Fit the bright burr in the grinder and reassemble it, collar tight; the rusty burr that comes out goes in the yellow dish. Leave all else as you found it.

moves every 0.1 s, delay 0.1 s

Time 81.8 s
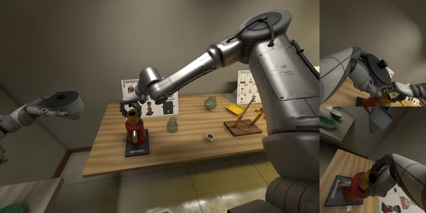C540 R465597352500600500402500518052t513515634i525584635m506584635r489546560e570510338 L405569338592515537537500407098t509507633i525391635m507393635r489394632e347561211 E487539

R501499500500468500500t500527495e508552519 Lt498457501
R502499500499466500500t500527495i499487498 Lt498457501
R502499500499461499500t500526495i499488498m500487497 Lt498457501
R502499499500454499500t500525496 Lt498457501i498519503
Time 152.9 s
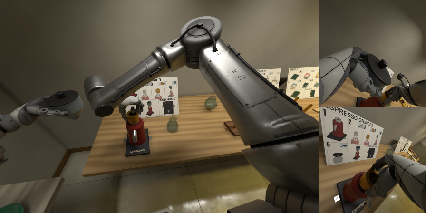C540 R466597352500600500570500572064t512511634i526591635m507591635r489546562e530514337 L405568338592515537537500407098t509506633i526391635m507393635r489393632e348560211 E487539

R502499500500488500500t500497500i500502500m500502500r500499506 Lt498456500
R501499500500468500500i500503500m500503500e522497505 Lt498456500
R502499499500454501500r500499503 Lt498456500
R502499498500449501500e544499508 Lt498456500
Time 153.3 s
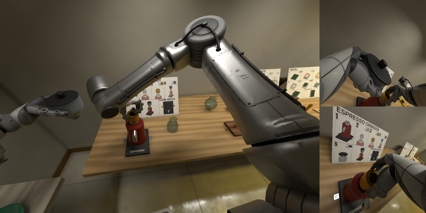C540 R466597353501600500552500585069t512508634i526593635m507593635r489544570e535514338 L405568338592515537537500407098t509506633i526391635m507393635r489393632e348560211 E487539

R502499498500448501500 Lt498456500
R501499499500448501500 Lt498456500
R502500499499448501500e552511505 Lt498456500
R502499499499448501500 Lt498456500
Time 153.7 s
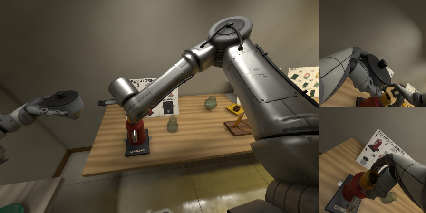C540 R465597352501600500478500598071t512508634i526594635m507595635r489543571e554515342 L405568338592515537537500407098t509506633i526391635m507393635r489393632e347560211 E487539

R502498499499448502500e542506498 Lt498456500
R502499499499448502500 Lt498456500r500506501
R501499499499454502500 Lt498456500
R501498500499464502500e496474490 Lt498456500
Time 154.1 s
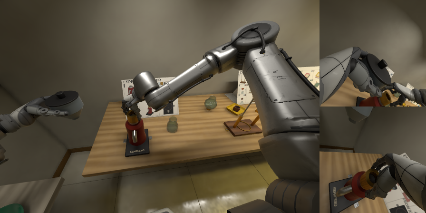C540 R465598352502600500415502553071t512508634i526594635m507595635r489543571e571516341 L405568338592515537537500407098t509506633i526391635m507393635r489393632e347560211 E487539

R500498500499471501500 Lt498456500
R500497501500475501500e484479492 Lt498456500
R500498501500474501500e501517507 Lt498456500
R501499499500469500500e513555521 Lt498456500
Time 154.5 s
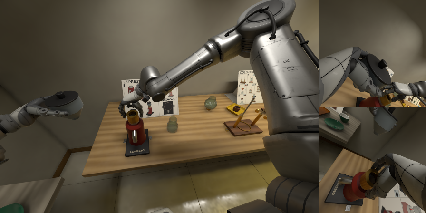C540 R466598353501600500400501509071t512508634i526594635m507595635r489543571e568506337 L405568338592515537537500407098t509506633i526391635m507393635r489393632e348560211 E487539

R503499499500466500500e509566523 Lt498456500
R503499500499462500500 Lt498456500
R501499498499454499500 Lt498456500r501505501
R500499497499449499500e462536510 Lt498456500
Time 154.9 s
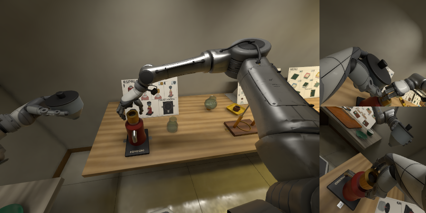C540 R465598352500600501409500459071t512508634i526594635m507595635r489543571e570528344 L405568338592515537537500407098t509506633i526391635m507393635r489393632e347560211 E487539

R500499498499448499500 Lt498456500
R501499499500448499500t501503500i500496500m500496500e445518503 Lt498456500
R502500500500448499500t501505500i500494500m500495500 Lt498456500
R502499499500460499500m500495500 Lt498456500
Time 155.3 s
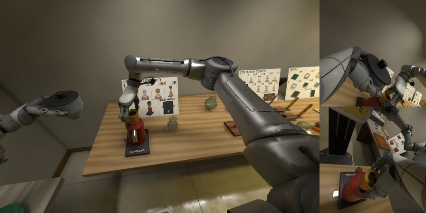C540 R465597352499600500463500407069t512508634i526593635m507594635r489543571e553540347 L405568338592515537537500407098t509506633i526391635m507393635r489393632e348560211 E487539

R502499499500480498500t500505500e473500497 Lt498456500
R502499499t501514499i499493500m500493499r500501498 Lt498456500
Rt500501500i500499500m500499500r500500501 Lt498456500
Rt500498500i500502500r500500501 Lt498456500
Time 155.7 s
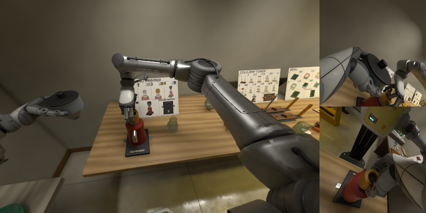C540 R466597352500600499499499400057t513515634i526587635m507588635r489544570e542541347 L405568338592515537537500407098t509506633i526391635m507393635r489393632e348560211 E487539

Rt500507500i500496500m500497500r500500501 Lt498456500
Rt502522497i499488499m500489498r500500497 Lt498456500
Rt503535492i498482497m499483496 Lt498456500
Rt503538490i498482497m499483496r500500497 Lt498456500
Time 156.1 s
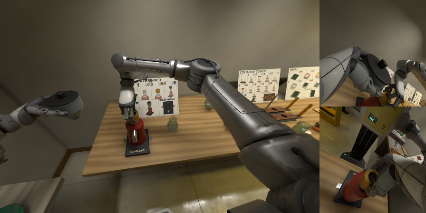C540 R466597352500600500499500400053t513516634i526585635m507585635r489544570e542541347 L405568338592515537537500407098t509506633i526391635m507393635r489393632e348560211 E487539

R502499499500511500500t504539489i498480496m499482495r500500497 Lt498456500
R502499499501532500500t503538489r500500497 Lt497456500
R502499499501547500500t503535491i498482497m500484496r500500497e545492502 Lt497456500
R503499499500552501500t502531493i498484498m500486497r500501497 Lt497456500
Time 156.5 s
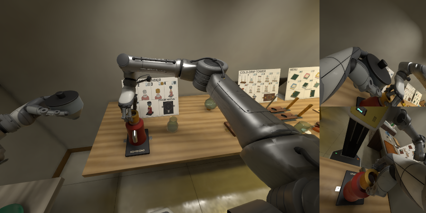C540 R466597352501600501468501405052t513517634i526584635m506584635r489544566e548541347 L405568338592515537537500407098t509506633i526391635m507393635r489393632e348560211 E487539

R502499499500553501500t502526494i498486498m500488497r500501497e548482496 Lt497456500
R502500499500553501500t501522496i499489498m500490498r500501497 Lt497456500
R502500499501549501500t501518497i499490499m501492499e530464489 Lt497456500
R502500499501543501500t500517498i499491499m501493499r500501498 Lt497456500
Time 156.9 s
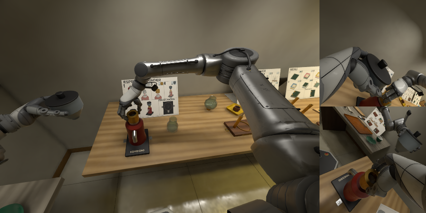C540 R465598352502600500411501455052t513516634i526585635m506585635r489545562e567532346 L405568338592515537537500407098t509506633i526391635m507393635r489393632e347560211 E487539

R501500499501539501500t501519497i499490499m500492499e502448483 Lt497456500
R501499499501534501500t501524496i498489499m500490498r500502499e491448482 Lt497456500
R502499498500530501500t502529494i498487498m500489497e491466487 Lt497456500
R502500498500528501500t502529494 Lt497456500
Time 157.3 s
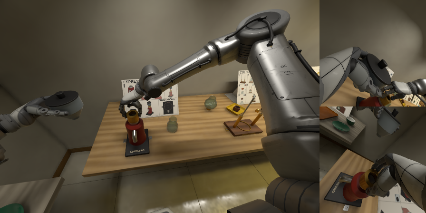C540 R465597353501600500400501509053t513515634i526584635m507584635r489546560e570511339 L405568338592515537537500407098t509506633i526391635m507393635r489393632e347560211 E487539

R502500498501529500500t502528494 Lt497456500
R502500498501538500500t501528494 Lt497456500
R501500498500547500500t501527495e487516509 Lt497456500
R500499498500551500500t501526495 Lt497456500
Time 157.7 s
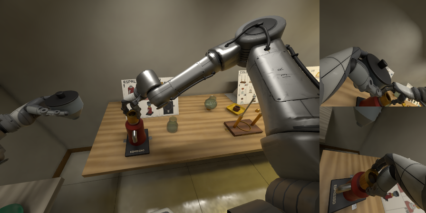C540 R465598352500600499418501557052t513516634i526585635m507585635r489547560e571514340 L405568338592515537537500407098t509506633i526391635m507393635r489393632e347560211 E487539

R500499498501552500500t501526495e458497502 Lt497456500
R500499499501552499500t501526495 Lt497456500
R500499499501552499500t501525495i499487498e445491496 Lt497456500
R500499499501552499500t501525495 Lt497456500r501505500
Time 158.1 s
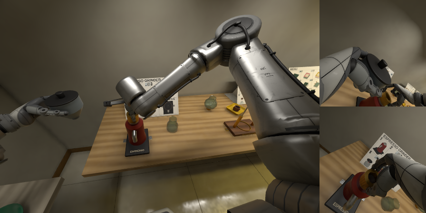C540 R466597352499600499482501598052t513516634i526584635m507584635r489547560e556514341 L405568338592515537537500407098t509506633i526391635m507393635r489393632e347560211 E487539

R500499499500552498500t501526495e447497492 Lt497455500i498520503
R500499499500552498500t501526495i498488498m500490498 Lt497455500
R500499499500548499500t501520497i498491499m500492499 Lt497456500r501506501
R500499499500530499500t500507500i500497500m500497500 Lt497456500
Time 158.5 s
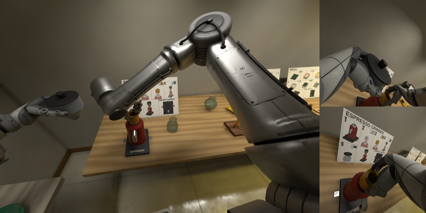C540 R466598352499600500556501583053t513516634i526584635m507584635r489547560e536512338 L405568339592515537537500407098t509506633i525391635m507393635r489393632e347560211 E487539

Rt500499500i501500500m500500499 Lt497456500
Ri501500500m500500499 Lt497455500
Rt500499500i500501500m500501500 Lt497455500
Lt497456500
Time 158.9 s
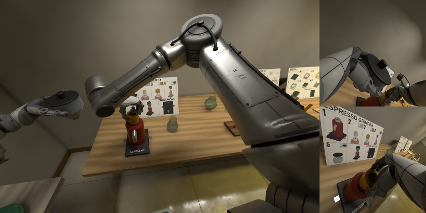C540 R466598352500600500569500572056t512513634i527585635m507586635r489547560e530513337 L405568339592515537537500407098t509506633i525391635m507393635r489393632e347560211 E487539

Rt500498500i500503500m500503500 Lt497456500
Rt499496500i500506500m500505500r500499503 Lt497456500i499520503
Rt500497500i499504500m500505500r500497507 Lt497455500
Rt500499500m500502500r500497507 Lt497455500
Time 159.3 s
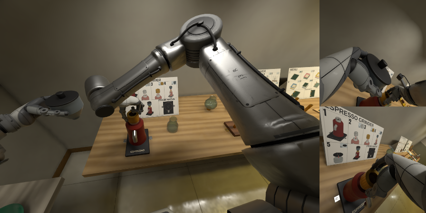C540 R466598352500600500569500572064t512510634i527590635m507590635r489546562e530513337 L405568338592515537537500407098t509506633i525391635m507393635r489393632e348560211 E487539

R501499499500497500500t500499500i499502500m500502500r500498507 Lt497456500
R501499500500479500500t500497500i500504500m500503500e512496502 Lt497456500
R502499500500459500500r500500503 Lt497456500
R503499499500450500500 Lt497456500
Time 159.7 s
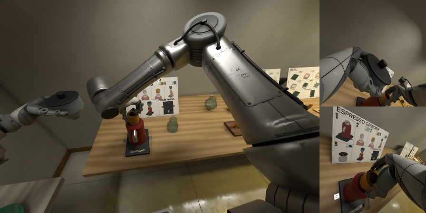C540 R466598352501600500552500585069t512508634i526593635m507594635r489543570e532513337 L405569338592515537537500407098t509506633i525391635m507393635r489393632e348561211 E487539

R502499498500448501500e546502508 Lt497456500
R502500498500448501500 Lt497456500
R501499498499448501500 Lt497456500
R502499499499447501500e552511504 Lt497456500
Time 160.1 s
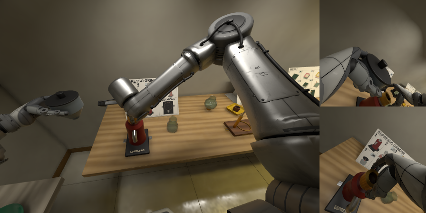C540 R465598352501600500478500598071t511507634i526594635m507594635r489544571e550513341 L405568338592515537537500407098t509506633i525391635m507393635r489393632e347560211 E487539

R502499499499447502500 Lt497456500
R502500499499448502500e537503497 Lt497456500
R502500499499450501500 Lt497456500
R501499499499459501500e504482492 Lt497456500
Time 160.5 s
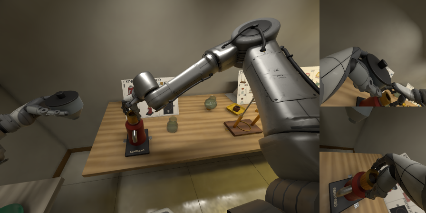C540 R465598352502600500416502554071t511507634i526594635m507594635r489544571e568515341 L405568338592515537537500407098t509506633i525391635m507393635r489393632e347560211 E487539

R501497500499470502500e491472489 Lt497456500
R501498500500476502500 Lt497456500
R501498501500478501500e488489496 Lt497456500
R501499500500475500500e505526512 Lt497456500
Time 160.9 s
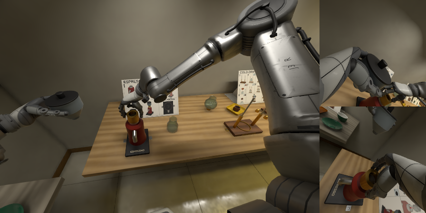C540 R466598352501600500401501511071t511507634i526594635m507594635r489544571e567505337 L405568338592515537537500407098t509506633i525391635m507393635r489393632e347560211 E487539

R501499498500469500500e515558523 Lt497456500
R503500499499466500500 Lt497456500
R503499499499461500500 Lt497456500
R501498498500453499500 Lt497456500
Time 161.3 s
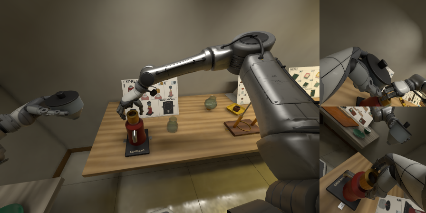C540 R465598352500600501406500465071t511507634i526594635m507594635r489544571e570522343 L405568338592515537537500407098t509506633i525391635m507393635r489393632e347560211 E487539

R500499498500449499500e461537511 Lt497456500
R500500499499448499500 Lt497456500
R501500499499448499500t501503500i500496500m500496500e444519503 Lt496456500
R502500499500448499500t501504500i500495500m500495500 Lt496456500
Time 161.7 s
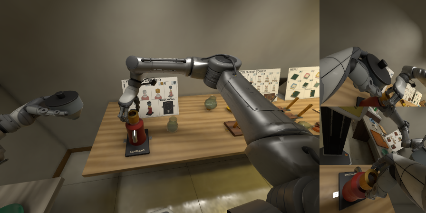C540 R465598352499600500456500410071t511507634i526594635m507594635r489544571e558538347 L405568338592515537537500407098t509506633i525391635m507393635r489393632e347560211 E487539

R502499499500461498500t501504500i500495500m500495500 Lt496456500
R502499499500483498500t500501500i500499500m500499500 Lt496456500
R502499499501496498500t500510500i499495500m500495500r500500499 Lt496456500
R503500500t500501500i500499500m500499500r500500501 Lt496456500
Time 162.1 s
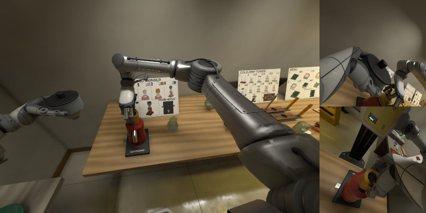C540 R466597352499600499499499400062t512511634i526589635m507589635r489544571e543541347 L405568338592515537537500407098t509506633i525391635m507393635r489393632e348560211 E487539

Rt500504500i500497500m500498500r501500500 Lt496456500
Rt500499500i500502500m500502500r500500501 Lt496456500
Rt500501500i500498500m500498500 Lt496456500
Rt500499500i500495500m500495500 Lt496456500
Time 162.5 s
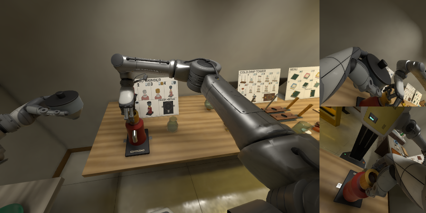C540 R465598352500600500499500400058t513514634i525588636m507588635r489544572e542541347 L405568338592515537537500407098t509506633i525391635m507393635r489393632e348560211 E487539

Ri500495500 Lt496456500
Rt500508499i500497499m500498499r500500499 Lt496456500
Rt502523497i499492499m500492498r500500497 Lt496456500
Rt503536492i498485498m499485496 Lt496456500
R502499499500505500500t503537490i498482497m499483495r500500497 Lt496456500m500518498
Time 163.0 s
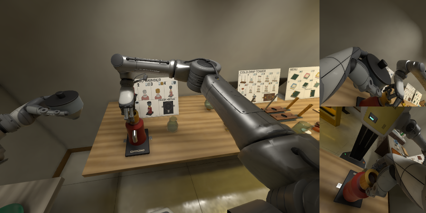C540 R465598352500600500499500400054t513515634i526585635m507586635r489544570e542541347 L405568338592515537537500407098t509506633i525391635m507393635r489393632e348560211 E487539

R502499498500523500500t503537490i498479496m499481495r500500497e519495502 Lt496456500
R502499498500542500500t503537490m500481495r500500497 Lt496456500
R502499499501550501500t503538489r500500497e547488501 Lt496456500
R502499499500551501500t503538489r500501497 Lt496456500
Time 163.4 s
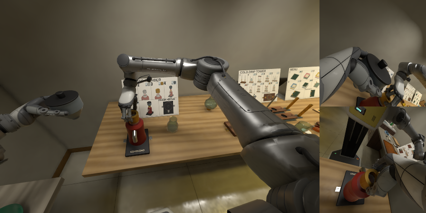C540 R466598352501600500467501406052t513516634i526584635m506584635r489544566e551539347 L405568338592515537537500407098t509506633i526391635m507393635r489393632e348560211 E487539

R502499499500551501500t503538489r500501497e542477494 Lt496456500
R502499499500550501500t503538489r500501497 Lt496456500
R501499499501545501500t503538489r500501497e522459487 Lt496456500
R501499499501539501500t503538489 Lt496456500
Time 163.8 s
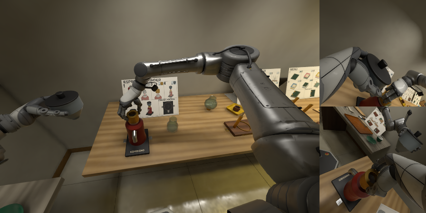C540 R465598352502600500411501454052t513517634i526584635m507584635r489545563e568529345 L405568338592515537537500407098t509506633i526391635m507393635r489393632e347560211 E487539

R501499499501535501500t503538489r500501499e496451483 Lt496456500
R502499499501531501500t503539489r500501499e496466487 Lt496456500
R502499498500529501500t503539489e507500499 Lt496456500
R501499498500528501500t503539489e514525508 Lt496456500
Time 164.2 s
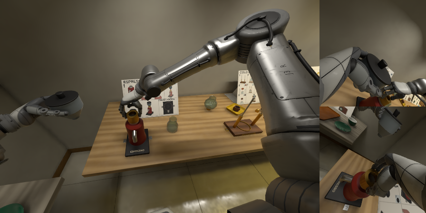C540 R465598353501600500400501506052t513516634i526584635m507584635r489546560e569510339 L405568338592515537537500407098t509506633i526391635m507393635r489393632e347560211 E487539

R502500498500534501500t503539489 Lt496456500
R501499498501544500500t503539489 Lt496456500i499519503
R500499498501549500500t503538489 Lt496456500
R500499499501551500500t503538489e466504506 Lt496456500
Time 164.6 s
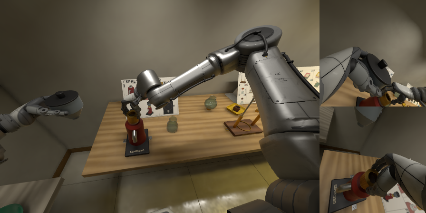C540 R465598352501600500417501556052t513517634i526584635m507584635r489546560e572520342 L405568338592515537537500407098t509506633i526391635m507393635r489393632e347560211 E487539

R500499499500551500500t503538489 Lt496456500
R500499499500551499500t503539489e449493500 Lt496456500
R500499499501546499500t503539489 Lt496456500
R500499499501537499500t503539489 Lt496456500
